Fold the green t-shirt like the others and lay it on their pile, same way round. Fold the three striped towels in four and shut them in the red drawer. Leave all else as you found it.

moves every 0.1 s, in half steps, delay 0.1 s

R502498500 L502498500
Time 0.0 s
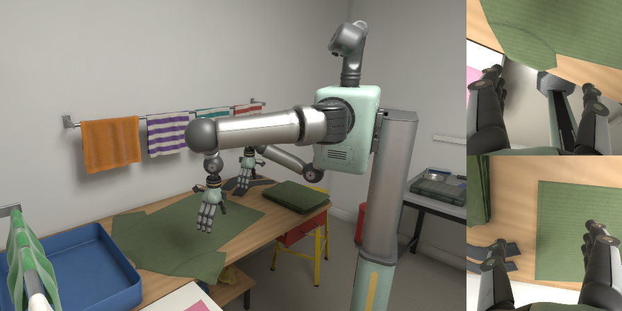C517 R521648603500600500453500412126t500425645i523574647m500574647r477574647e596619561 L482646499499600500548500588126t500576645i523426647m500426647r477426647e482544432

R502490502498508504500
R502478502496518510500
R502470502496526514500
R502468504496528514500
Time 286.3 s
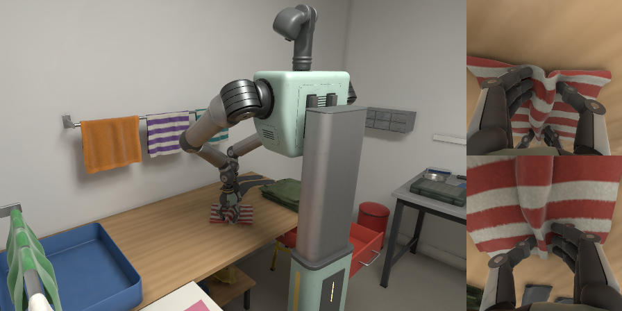C517 R497688611498600500400498506024t500478644i523519646m500519646r477520646e554572585 L495688575503600499400503505037t500528643i523473646m500473646r477473646e458572525

Rt500499501 Lt500500501
hold
Rm500501500 Lt500495500i500503500m500503500r500503500
R504500498500500502500m500500501 Lt500488498i500507499m500507499r500507499
Rt500502500r500498500 Lt500479493i500511497m500511497r500511497
R504500498500500502500t500505499i500497499m500497499r500497499 Lt500474490i500515496m500515496r500515496
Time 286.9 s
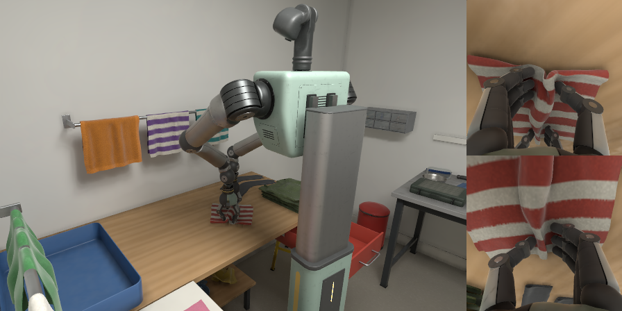C517 R497688611497600500400497506024t500478644i523519646m500519647r477520647e555573585 L495688574503600499400503505028t500523643i523477646m500477646r477477646e458572525

Rt500511496i500494498m500494497r500494498 Lt500478491i500513496m500514496r500514496
Rt500513495i500492498m500492497r500493498 Lt500488496i500509498m500510498r500509498
R504500496t500509497i500495499m500495499 Lt500498501i500504500m500505500r500504500
Rt500504499r500497500 Lt500503504i500500502m500504501r500500502
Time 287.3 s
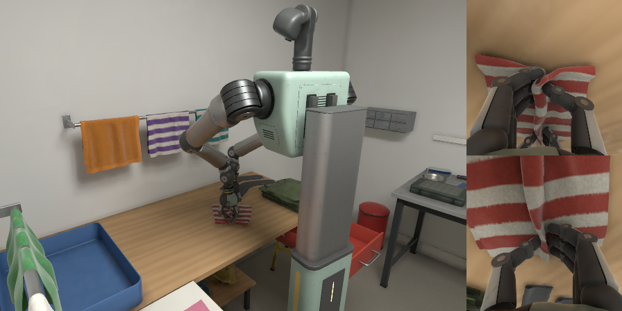C517 R497688611497600500400497506008t500487641i523513645m500513644r477515645e556573586 L495688574504600499400504506001t500505637i523491642m500486644r477490643e459572525

Rt500508498i500495499m500495499r500494499 Lt500500502i500501502m500505500r500502501
Rt500511496i500493498m500493498r500493498 Li500501501m500505499
Rt500514493i500491497m500491497r500491497 Lt500495498i500504499m500507498r500504499
Rt500516492i500491497m500488496r500490497 Lt500487494i500508497m500512496r500509497
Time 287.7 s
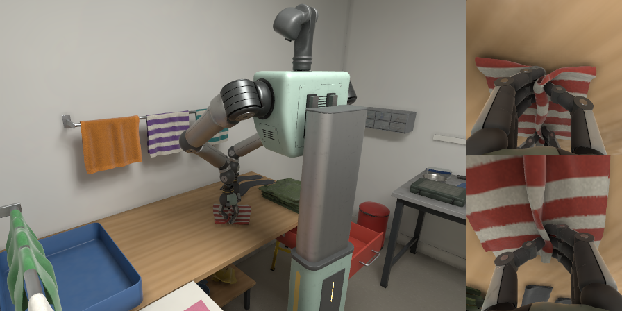C517 R498688610497600500400497506001t500493640i523508644m500511645r477509644e556573586 L495688574504600499400504506001t500507640i523491644m500488645r477491644e458572525

Ri500492498 Li500508497
Rt500515492i500493498m500486496r500493498 Lt500485492i500508497m500514495r500509497
Rt500516492i500493498m500485495r500494498 Lt500484492i500507498m500515495r500509497
Ri500493497 Lt500484491m500516494
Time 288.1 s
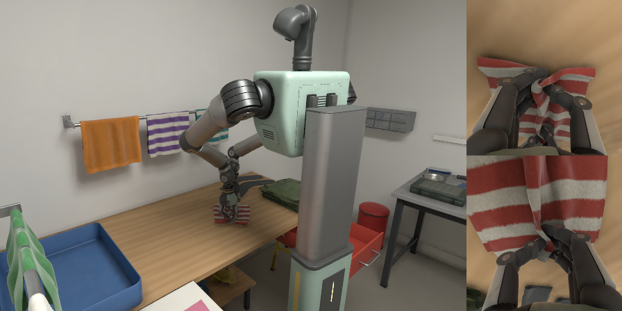C517 R497688610497600500400496506000t500495640i523504643m500512646r477503643e556573586 L495688575504600499400504506000t500505640i523497643m500487646r477494644e458572525

Rt500516491i500492497m500484494r500495498 Li500506498r500509496
Rt500516491m500483494r500495498 Lt500483491m500517494r500509496
hold
Rt500517490i500492496m500482493r500495498
Lt500483490i500506497m500518493r500510496
Rr500495498
hold
R506496502 L502500496
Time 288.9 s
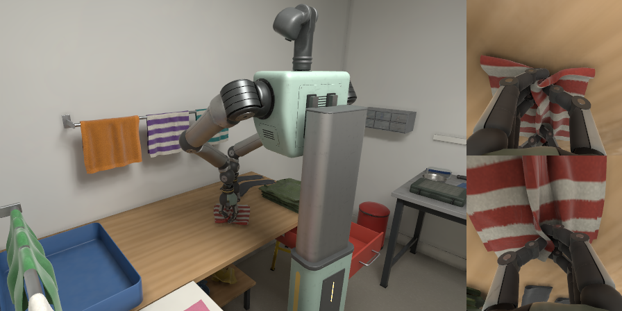C517 R497688610496600500400496506000t500495640i523503644m500513646r477502643e556573586 L495688575504600499400504506000t500505641i523498643m500487647r477494645e458572525

R506492502 L502496496
R504488500r500495498 L500492498m500519493
R504482500i500492496 L500486496
R504474500m500481493 L502478496t500483490i500505498e490484502
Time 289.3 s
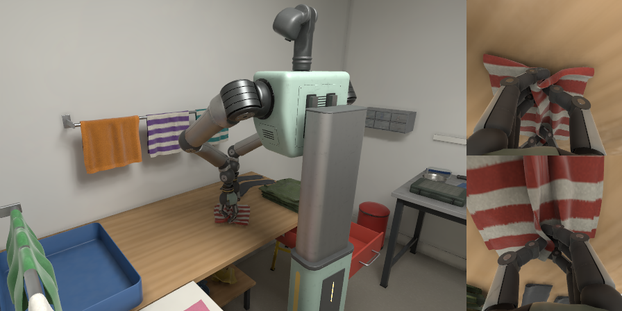C517 R497687610497600500400497506000t500496640i523503644m500513647r477500642e557572588 L495687575504600499400504506000t500504640i523500642m500487647r477495644e458572525

R506470500 L502472496e488480504
R504464500t500517490 L502466496r500510495
R504456500 L500458498
R502448500 L500450498t500483490
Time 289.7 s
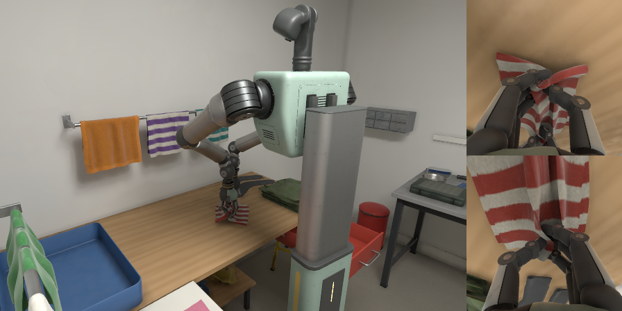C517 R497680610496600501400496506000t500496641i523503644m500513647r477499642e561570593 L495680575504600500400504506000t500504640i523501642m500486647r477495644e455568526

R502444500i500491496e510472526 L502446498
R502440500e508468526 L500444498m500520492
R504440500 L500442498
R502442500t500518489 L502444498t500482490
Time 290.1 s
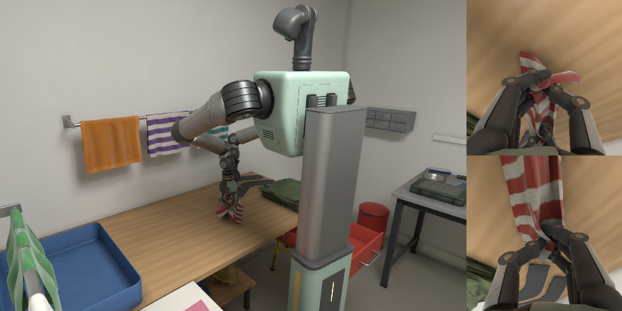C517 R498669610496600501400496506000t500496641i523503644m500513647r477498642e565565600 L495668575504600500400504506000t500504641i523502642m500486647r477495644e451563525

R502446502 L502450498
R502454500 L502458498
R504460500 L502462498t500482489i500504498r500511495
R504472500m500480492r500497499 L500474496m500521491
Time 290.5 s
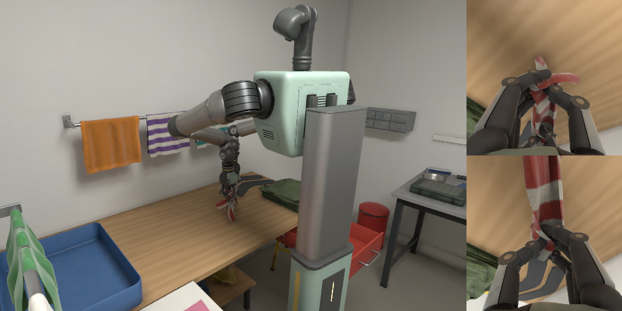C517 R498658610496600501400496506000t500496641i523502644m500513647r477498641e568560604 L495658575504600500400504506000t500504641i523502642m500486648r477495644e448558525

R502486500
hold
hold
hold
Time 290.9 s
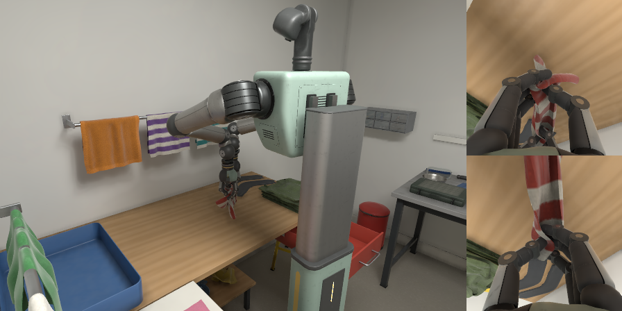C517 R498656610497600501400497506000t500496641i523503644m500513647r477497641e569559605 L495656574504600499400504506000t500504641i523502641m500486648r477495645e447556525

hold
L502498498
hold
hold
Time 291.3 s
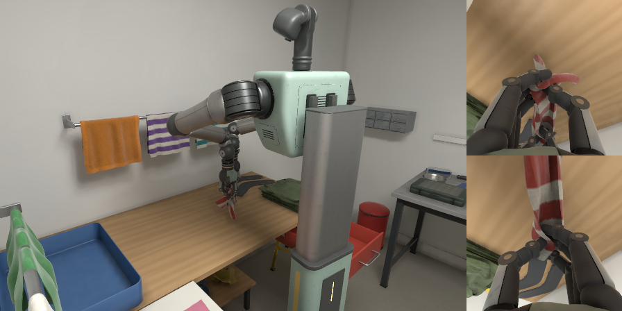C517 R498656610497600501400497506000t500496641i523503644m500513647r477497641e569559605 L495656575504600499400504506000t500504641i523502641m500486648r477495645e447556525

hold
hold
hold
hold
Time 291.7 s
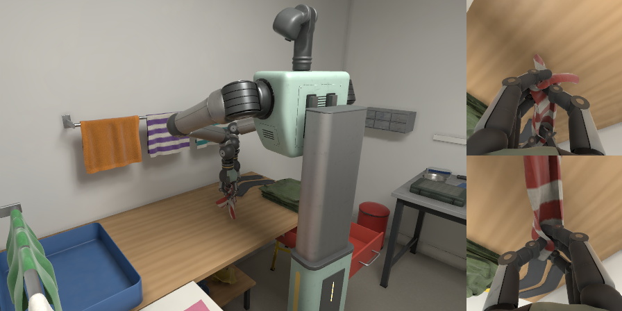C517 R498656610497600501400497506000t500496641i523503644m500513647r477497641e569559605 L495656575504600499400504506000t500504641i523502641m500486648r477495645e447556525

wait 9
R508492502500506500500 L500494498502506500500
R514486502500510500500 L500490500502510500500
R520482502500512500500 L500486500500512502500
R522482502500514500500 L500482500500516502500
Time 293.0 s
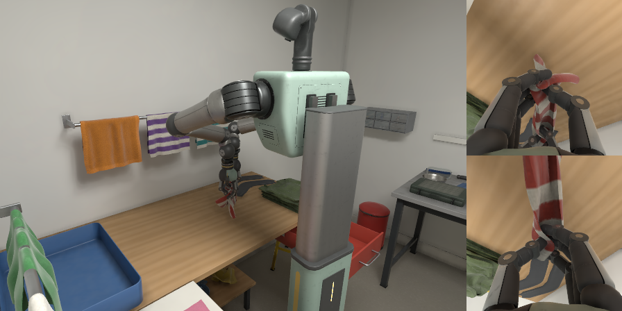C517 R499655610497600501401497510000t500496641i523503644m500513647r477497641e570559605 L495655575504600500401504509000t500504641i523502641m500486648r477495645e446555525

R524480502500518500500e514486514 L500480502500518500500
R524478500500520500500e514474518 L500480502500518500500
R524476500500520500500e514472518 L500480502500520500500
R528476500498520498500i500491496e516472518 L498478504500522500500e502468516
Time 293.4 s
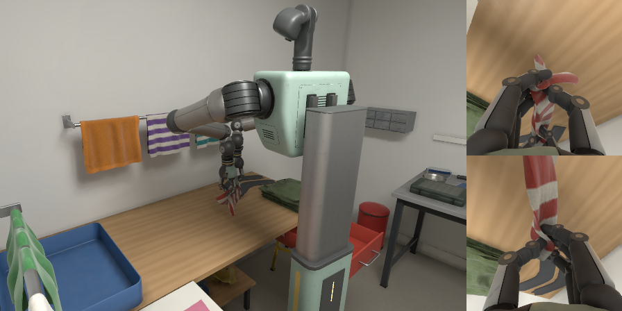C517 R503651610496600501403496522000t500496641i523502644m500513647r477497641e575556609 L495651576503600499403503522000t500504641i523503641m500486648r477495645e446552526

R530474500498522498500e516472518 L498476506502524502500e502454520
R530474498500526500500e518472516 L500476506502524502500e502464518
R532476496500526500500e518472516 L500476506500524500500
R532476496500524498500e514470514 L500476506500524500500i500503499
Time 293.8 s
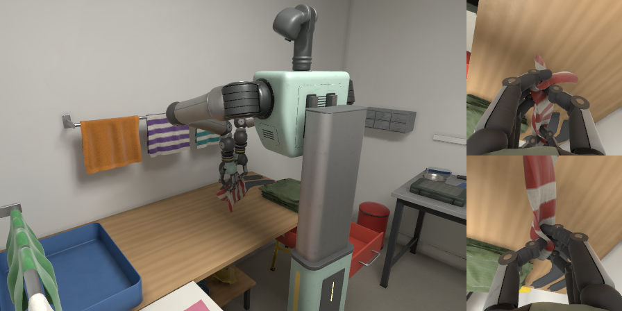C517 R509646610497600501408497539000t500496641i523502644m500513647r477497641e580550613 L495646577502600500408502539000t500504641i523503641m500486648r477496645e446545530

R532476496498526498500e516468514 L498476508500526500500
R530476494498528500500e520468514 L498478508500528500500
R532478494500528498500e518480510 L500480510502528502500
R532480492500528498500e516484508 L502482510502526502500t500482489
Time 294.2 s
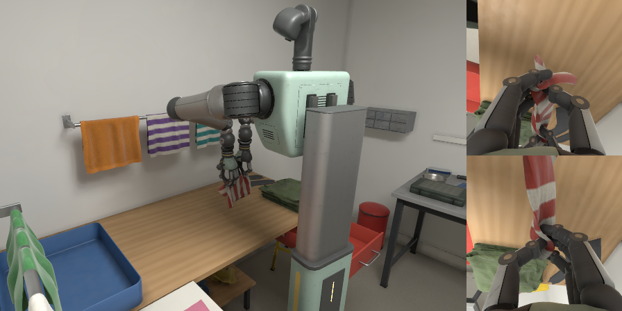C517 R515641609497600501417498556000t500496641i523502644m500513647r477497641e585543616 L494641579502600499418502557000t500504641i523503642m500486648r477496644e447540531

R530480492500526498500e516478508 L502482512500524500500
R528482492498524500500e516480508 L500482512500524500500
R528486492498524500500 L502484512500524500500m500522491
R528488490500526498500 L502488512502526502500
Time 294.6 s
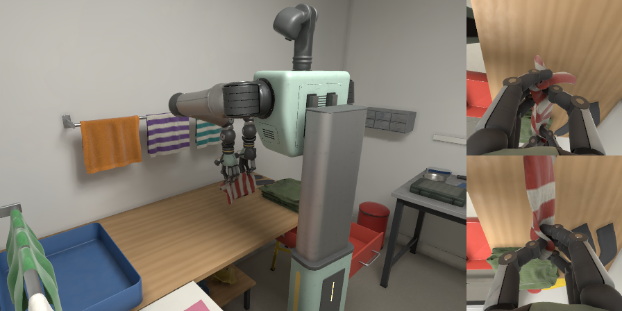C517 R521637607498600501430498571000t500496641i523502644m500513647r477497641e589539618 L495637582501600499430502571000t500503641i523503641m500486648r477496644e448536534

R524488490500524498500 L502490512502524502500
R522490488500522498500 L502492510500520500500
R520494490498520498500e512490504 L502492510500520500500
R518496490498520500500e506480504 L502494510502520500500
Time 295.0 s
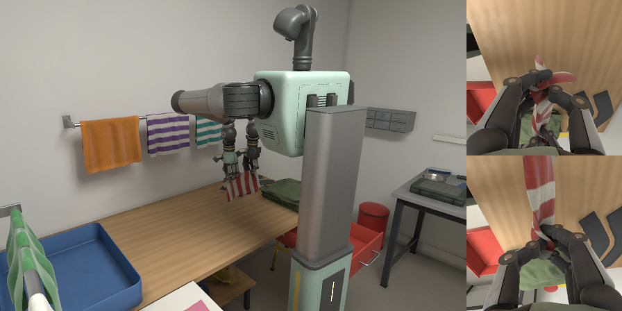C517 R526635605499600501444499583000t500496640i523502644m500513647r477496641e593539619 L496635585501600499444501583000t500503641i523503641m500486648r477496644e450534536

R516494490500518500500e508482504 L504496510502518500500
R516496490500516500500e508496502 L504496508500514502500
R514498492500514498500e508512500 L504496508500514502500i500503499
R512498494500512498500e506520498 L502498506500514500500
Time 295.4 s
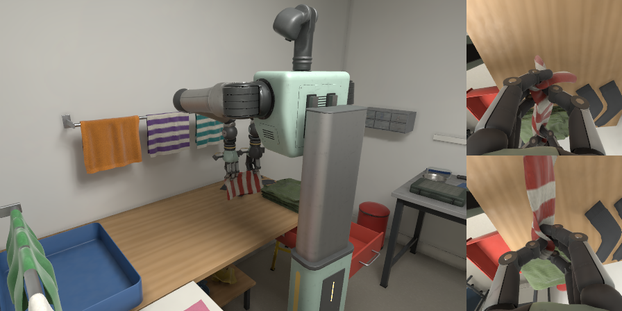C517 R529634603499600500456500590000t500497640i523502644m500513647r477496641e595536619 L496635588500600500456500590000t500503641i523504641m500486648r477496644e452533538

R506498494500508500500 L500498502
R502498496 Lt500482489
L500498498502500500500
hold
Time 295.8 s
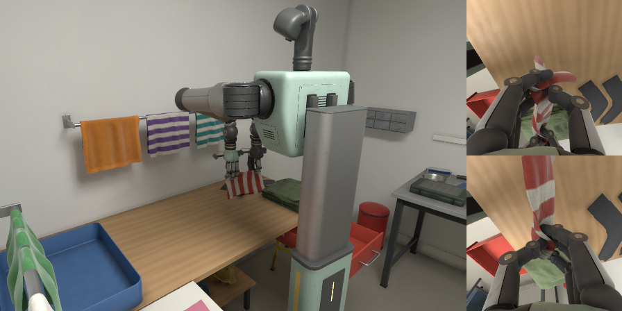C517 R531634603500600500462500593000t500497640i523502644m500513647r477496641e597539619 L497634589500600499462501592000t500503641i523505641m500486648r477496644e453532539

hold
hold
hold
L498500496 B500500497
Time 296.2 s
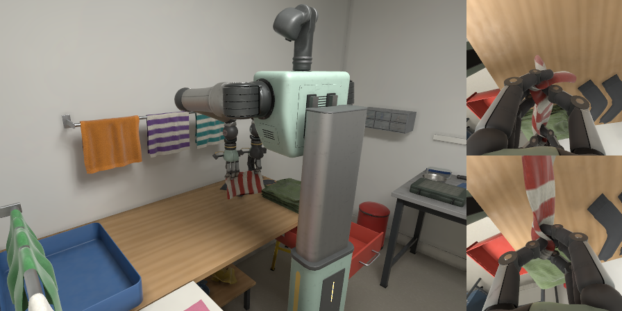C517 R531634603500600500462500593000t500497640i523502644m500513647r477496641e597539619 L497634589500600500462500593000t500503641i523505641m500486648r477496644e453532539

B500500491
Lr500511495 B500500483
L502498498 B500500475
B500500467
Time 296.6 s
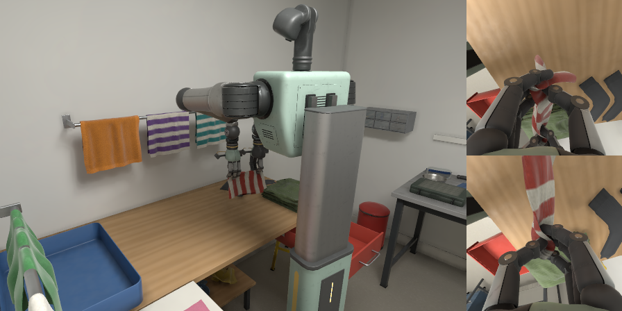C517 R535634604500600500466500594000t500497640i523502644m500513648r477496641e601539618 L500635591500600500466500594000t500503641i523505641m500486648r477496645e454532541

B500500459
B500501452
B500501446
B500500439
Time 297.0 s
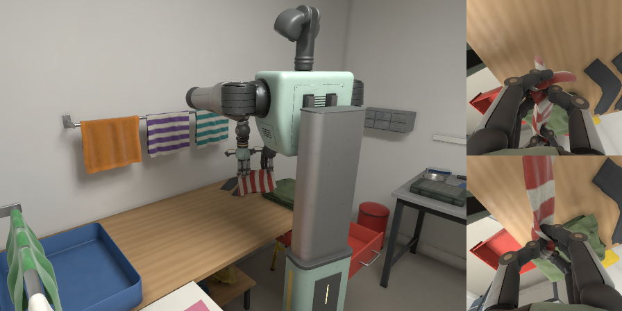C517 R550634607500600500479500598000t500497640i523502644m500513648r477496641e616539613 L515635599500600500478500598000t500503641i523505641m500486648r477496645e462532554

B500500435
B500501431
B500501426
B500500422
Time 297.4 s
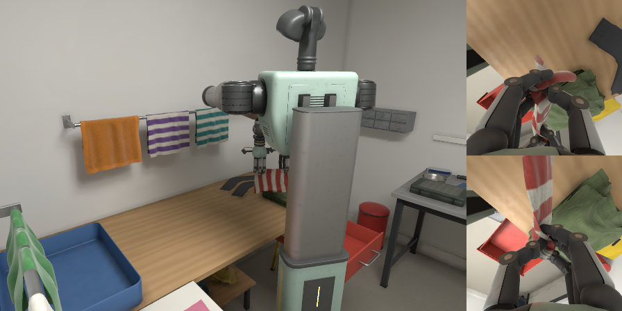C517 R575634608500600500499500600000t500497640i523502644m500513648r477496641e640539601 L539635607500600500499500600000t500503641i523505641m500486648r477496645e477532574

B501500421
B501500420
B500501418
B500501419
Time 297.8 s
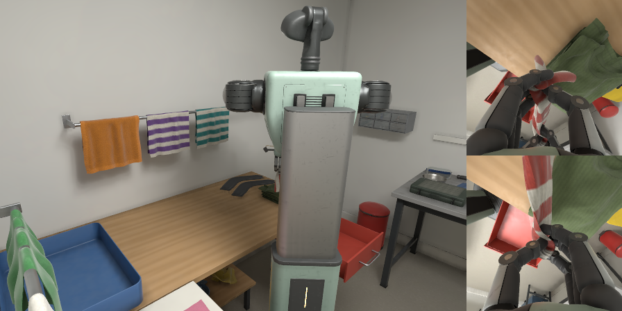C517 R604634602500600500523500597000t500497640i523502644m500514648r477496641e665539580 L569635611500600500523500597000t500503641i523505641m500486648r477496645e500532593

Rt500517490 B500501419
Ri500491496 B500500422
B500500425
Rm500478491 B500500428
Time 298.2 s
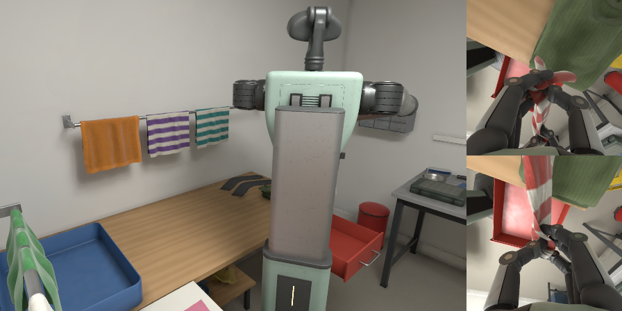C517 R631634589500600500546500589000t500497640i523502644m500514648r477496641e684539553 L598634606500600500546500589000t500503641i523505641m500486648r477496645e528532606

Rt500517489r500498499 B500501432
B500501437
B500500443
Rt500518489 B500500450
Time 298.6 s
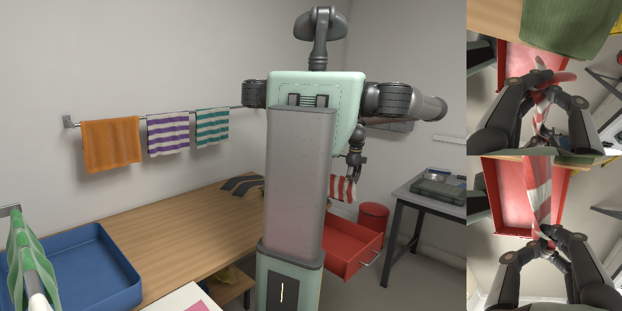C517 R650634574500600500563500577000t500497641i523502644m500514648r477495640e695539526 L622634597500600500563500577000t500503641i523505641m500485648r477496645e554532611

B500500456
B500500463
B500500471
B500501479
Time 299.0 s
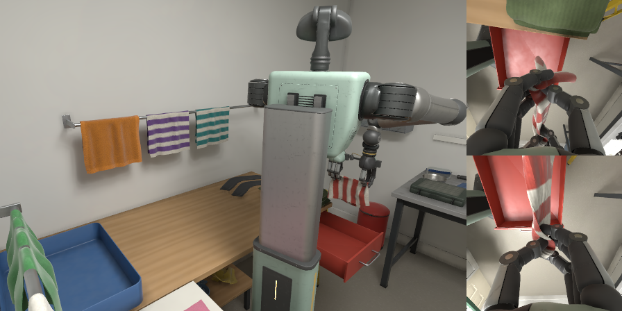C517 R660634562500600500573500569000t500497641i523502644m500514648r477495640e699539508 L635634589500600500573500569000t500503641i523505641m500485648r477496645e571532611

B500501487
hold
hold
hold
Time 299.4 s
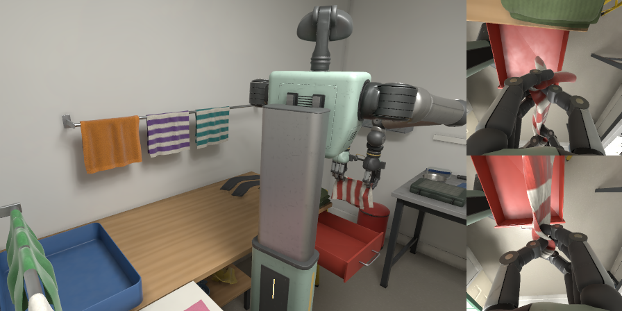C517 R662634559500600500575500566000t500498641i523502644m500514648r477495640e700539502 L638634587500600500575500566000t500503641i523505641m500485648r477496645e576532611

hold
hold
R498498498 L498498498
hold
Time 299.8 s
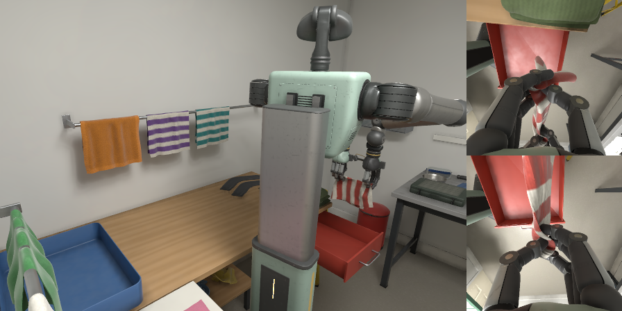C517 R662634559500600500575500566000t500498641i523502644m500514648r477495640e700539502 L638634587500600500575500566000t500503641i523505641m500485648r477496645e576532611

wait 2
R498500498 L498500500
R498508498e498510502 L498508500e502510498
R498520498e498522502 L496520500e502524500
R498532498e500534502 L496532500e502536500
